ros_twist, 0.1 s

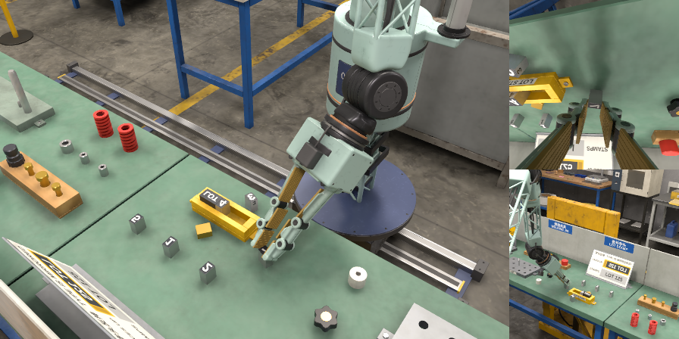R 850 216 52, 63 -19 -75, 29 96 0, 25. Camera 1288 555 735, -57 -48 -67, -63 78 -3

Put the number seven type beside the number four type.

twist: {linear: {x: -0.005, y: -0.004, z: 0.111}, angular: {x: -0.01, y: -0.01, z: -0.04}}
gripper: {position: 0.020}
